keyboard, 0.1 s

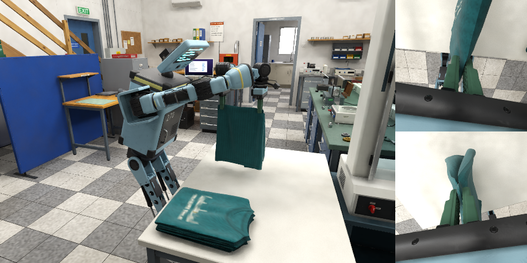R 322 321 1276, 3 100 -1, -46 0 -89, 7. L 136 323 1372, 1 100 -1, -45 0 -89, 8. Base. Camera 696, 0 32 95, 100 1 0

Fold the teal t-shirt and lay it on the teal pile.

R> x7 L> x8
